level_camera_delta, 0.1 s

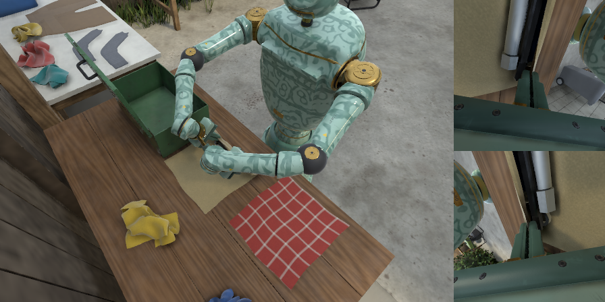R -60 816 670, 50 77 40, -60 64 -48, 2. L 51 817 531, 50 76 40, 59 -64 48, 2. Base. Camera 863, -2 81 59, 100 2 0

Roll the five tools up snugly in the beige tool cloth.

R499500500500500500498 L499500499500500500498 B500500500
